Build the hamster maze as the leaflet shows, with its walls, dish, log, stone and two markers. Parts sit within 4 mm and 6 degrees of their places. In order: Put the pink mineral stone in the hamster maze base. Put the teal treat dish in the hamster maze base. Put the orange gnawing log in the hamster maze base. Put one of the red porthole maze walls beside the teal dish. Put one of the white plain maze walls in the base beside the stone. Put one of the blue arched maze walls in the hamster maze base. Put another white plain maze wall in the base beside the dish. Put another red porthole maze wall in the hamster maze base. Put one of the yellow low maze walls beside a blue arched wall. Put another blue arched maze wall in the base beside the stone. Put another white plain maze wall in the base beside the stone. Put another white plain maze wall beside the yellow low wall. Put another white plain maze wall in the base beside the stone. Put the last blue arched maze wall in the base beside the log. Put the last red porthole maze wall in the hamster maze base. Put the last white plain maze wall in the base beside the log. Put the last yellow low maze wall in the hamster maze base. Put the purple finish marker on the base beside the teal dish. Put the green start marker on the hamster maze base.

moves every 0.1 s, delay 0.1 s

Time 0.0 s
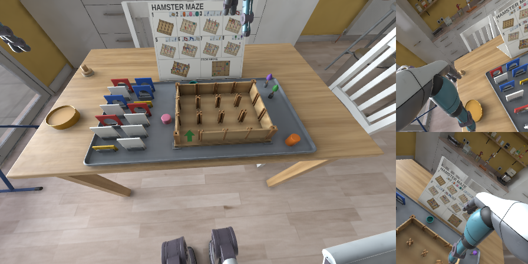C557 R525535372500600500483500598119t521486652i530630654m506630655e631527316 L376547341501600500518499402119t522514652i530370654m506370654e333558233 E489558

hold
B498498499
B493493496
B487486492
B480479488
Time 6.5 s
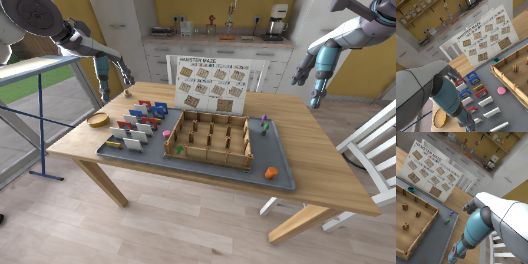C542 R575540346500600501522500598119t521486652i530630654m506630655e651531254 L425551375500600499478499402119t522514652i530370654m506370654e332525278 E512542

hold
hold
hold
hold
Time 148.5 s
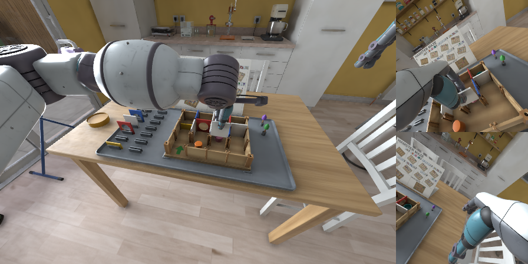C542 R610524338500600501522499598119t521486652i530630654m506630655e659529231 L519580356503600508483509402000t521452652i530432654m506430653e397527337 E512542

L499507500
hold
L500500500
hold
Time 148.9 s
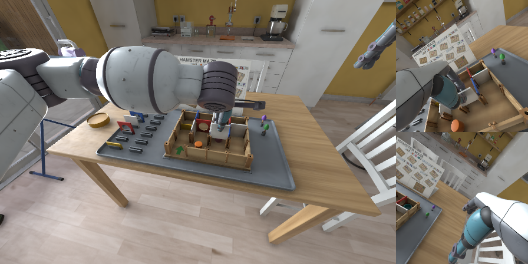C542 R610524338500600501522500598119t521486652i530630654m506630655e659529231 L519582356503600508483509402000t521452652i530432654m506430653e397529337 E512542

L500501500
L500506500
L500513500
L500518500
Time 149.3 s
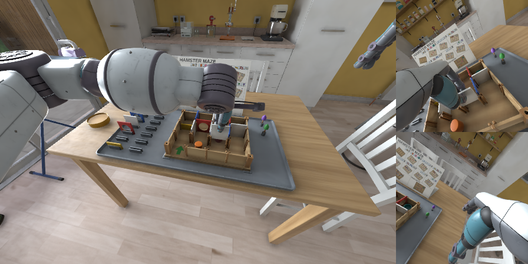C541 R610524338500600501522499598119t521486652i530630654m506630655e659529231 L519584356503600508483509402000t521452652i530432654m506430653e397530337 E512542

L500521500
L500520500e501508501
L500515500t501490497i499507497
L500509500t500497499i500503499m500501499
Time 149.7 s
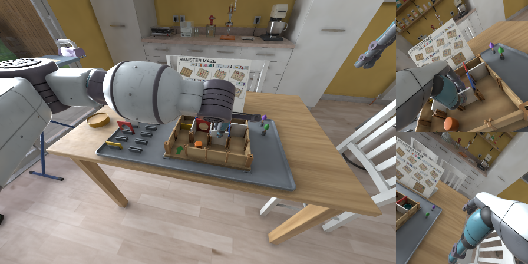C542 R610524338500600501522499598119t521486652i530630654m506630655e659528231 L519591356503600508483509402000t521452652i530432654m506430653e397533337 E512542

L500505500t500501500i500499500m500499500
hold
Li500499500m500499500
Lt500501500i500499500m500499500
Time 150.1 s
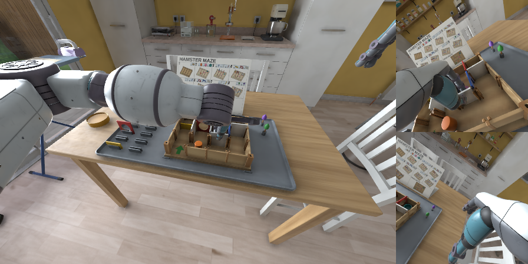C542 R610523338500600501522499598119t521486652i530630654m506630655e659528231 L519593356503600508483509402004t521454652i530431654m506429653e397535337 E512542

Lt500502500i500497500m500497500
Lt500503500
Lt500502500m500499500
Lt500502500i500497500m500499500
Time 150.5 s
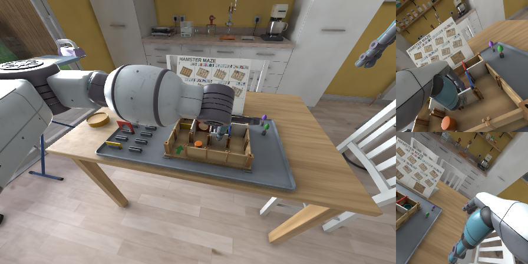C542 R610523338500600501522499598119t521486652i530630654m506630655e659528231 L519593356503600508483509402008t521456652i530428654m506426653e397535337 E512542

L500499500t500502501m500499501
L500492500
L499485500t500502501i500499500m500499501
L495480502
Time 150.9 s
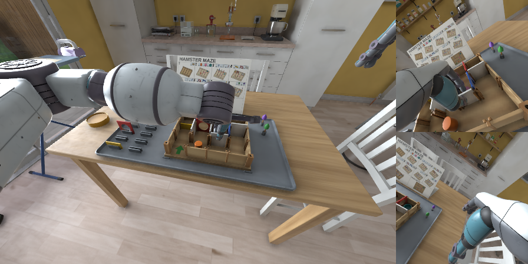C542 R610523338500600501522500598119t521486652i530630654m506630655e659528231 L519591356503600508483509402013t521458653i530426654m506425654e397534337 E512542

L489480505e488487495
L476484512499500500500e477490489
L464490517e463494482
L456494521499500500500e456497477
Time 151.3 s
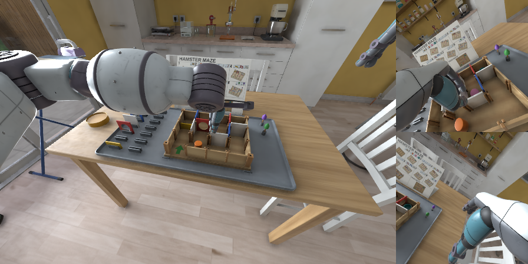C541 R610523338500600501522499598119t521486652i530630654m506630655e659528231 L512583360503600508483508402013t521459653i530425654m506425654e391529334 E512542

L453497522499501501500e457500475
L452500523e457502473
L452500524e457503471
L452500523e462502471
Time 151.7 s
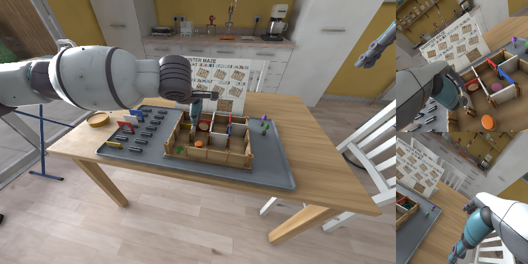C542 R610524338500600501522499598119t521486652i530630654m506630655e659528231 L492583370502600507482507402013t521459653i530425654m506425654e373530324 E512542

L451500523499500500500e466502471
L451499523499501500500e467502470
L452500523e470502471
L452500523e473502472
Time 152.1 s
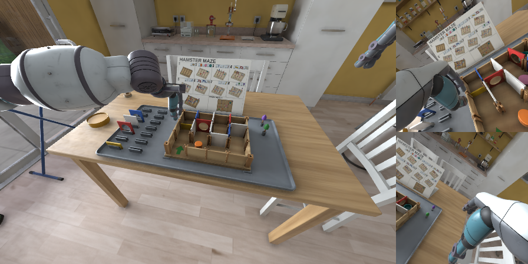C541 R610524338500600501522499598119t521486652i530630654m506630655e659528231 L472583380502600505481505402013t521459653i530425654m506425654e357531312 E512542

L452500523500500500500e477501474
L452500523
L452500523500501500500
L452500523
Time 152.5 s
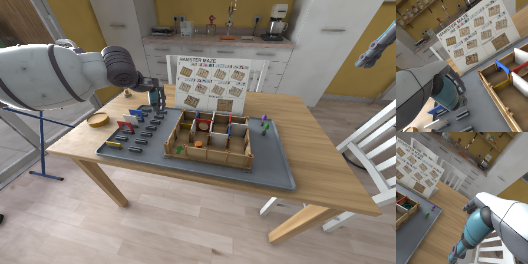C542 R610524338500600501522499598119t521486652i530630654m506630655e659528231 L451583390502600505481505402013t521459653i530425654m506425654e347531300 E512542

L452501523499500500500e486501481
L452501523499500500500e489499484
L452502523e491500486
L456505521500501501500e493501489
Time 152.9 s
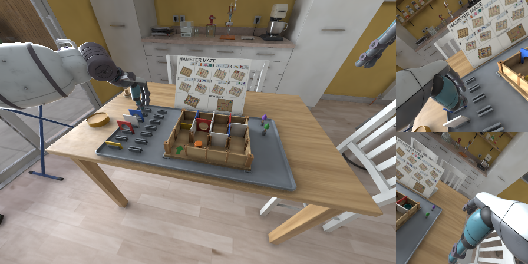C542 R610523338500600501522499598119t521486652i530630654m506630655e659528231 L430583400502600503480504402013t521459653i530425654m506425654e341532292 E512542

L461510518e495502492
L474513512
L486514507
L495509503
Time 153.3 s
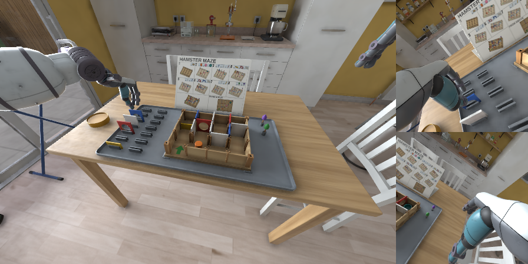C542 R610524338500600501522499598119t521486652i530630654m506630655e659528231 L417587407501600503479503402013t521459653i530425654m506425654e338533288 E512542

L499503500500500500500
hold
hold
L500510500
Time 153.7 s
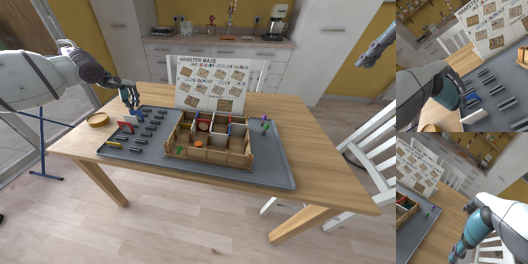C542 R610524338500600501522499598119t521486652i530630654m506630655e659528231 L416589407501600503479503402013t521459653i530425654m506425654e338533288 E512542

L499520500t500497500i500501500m500502500
L499522500t500495500i500504500m500505500
L500516500m500504500
L500508500t501497499i500501500m500501500
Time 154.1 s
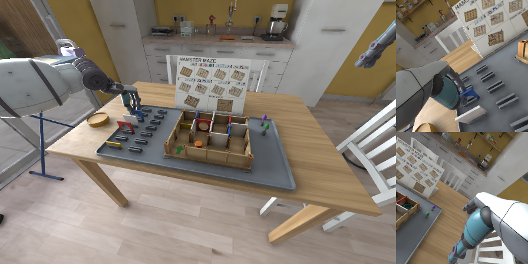C542 R610524338500600501522499598119t521486652i530630654m506630655e659528231 L416596407501600503479503402008t521456654i530427654m506428654e338535288 E512542

L500502500t501492498i500503499m500502499
Lt501500500i500501500m500501500
Lt500498500
Lt500494498i500505499m500503499
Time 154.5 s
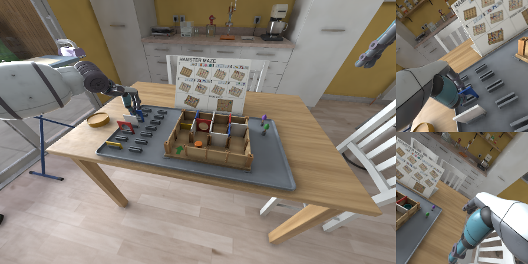C542 R610524338500600501522499598119t521486652i530630654m506630655e659528231 L416597407501600503479503402003t522453653i530429654m506429654e338536288 E512542

Lt501486495i500508497m501504498
Lt502484494i500509496m501505497
Li499510496m501506497
Lm500506498
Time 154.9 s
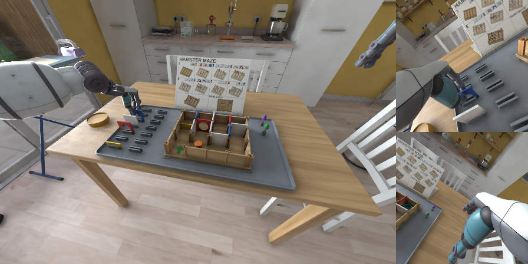C542 R610524338500600501522499598119t521486652i530630654m506630655e659528231 L416597407501600503479503402000t522451652i530430654m506430654e338536288 E512542

Lt501486495
hold
hold
L500492500
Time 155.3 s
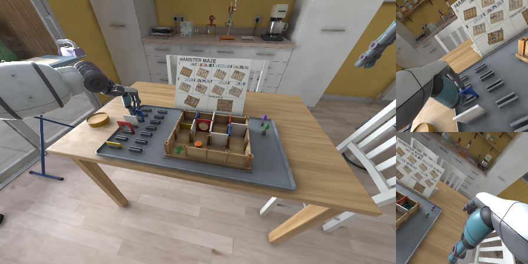C542 R610524338500600501522499598119t521486652i530630654m506630655e659528231 L416597407501600503479503402000t522451652i529431654m506430654e338536288 E512542

L500482500
L501469500
L502461499e500489500
L508458496
